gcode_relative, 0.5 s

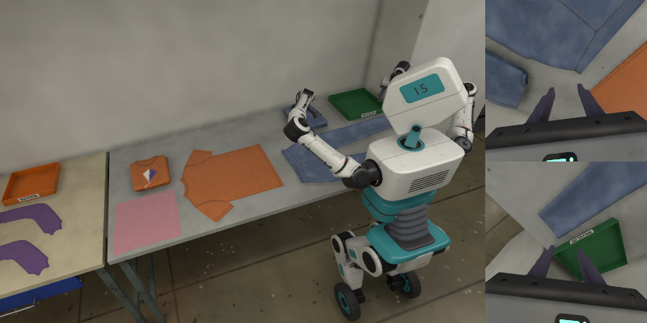R 610 -326 942, 33 -12 -94, 63 76 12, 58. L 565 294 942, 33 13 -94, -65 75 -12, 58. Base. Camera -655 866 1936, 72 -17 -67, -29 -95 -8

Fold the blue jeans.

T1 G91 G1 X0.2 Y-7.6 Z-19.9 A4.7 B6.4 C-17.8 S54.3
T2 G91 G1 X-6.6 Y9.0 Z-19.7 A-4.5 B6.2 C17.9 S54.9
